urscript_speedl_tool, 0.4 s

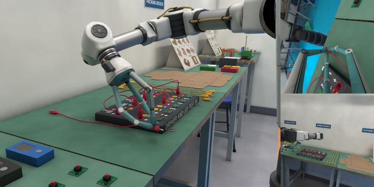R 33 247 649, 54 73 -42, -56 69 46, 2, tips 0 -4 197, 9 2 199, -9 2 199. Base. Camera 1102, 0 25 97, 100 -1 0

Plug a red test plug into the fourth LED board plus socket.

speedl(in_tool([-0.022, 0.007, -0.195, -0.52, -0.12, 0.29]), a=5)
rq_move(255)
set_thumb([0.000, 0.000, 0.000])
set_index([0.000, 0.000, 0.000])
set_middle([0.000, 0.000, 0.000])
set_base([0.000, 0.000, 0.000])
